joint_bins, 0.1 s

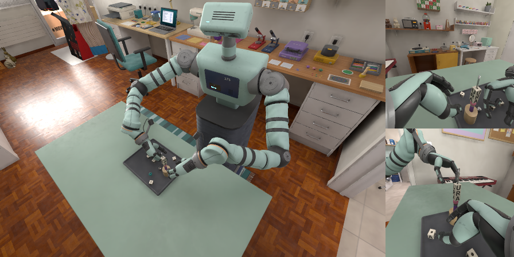R joints 66 50 -53 86 129 -61 17, 535 -60 58, -46 48 -75, 72 70 1, 15, tips 13 20 104, 13 59 106, 6 36 62. L joints 54 37 -25 102 76 -74 80, 586 46 127, -6 -70 -71, -100 9 0, 30, tips 13 -18 104, 18 -61 105, 4 -60 105. Torso joints 178. Base. Camera 819 331 718, -55 -42 -73, -57 82 -5

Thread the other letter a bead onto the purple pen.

129 127 128 126 129 126 126 49 128 128 128 128 128 128 128 128 128 128 128 128 128 128 128 128 94 128 128 128 128 128 128 128 128 128 128 128 128 128
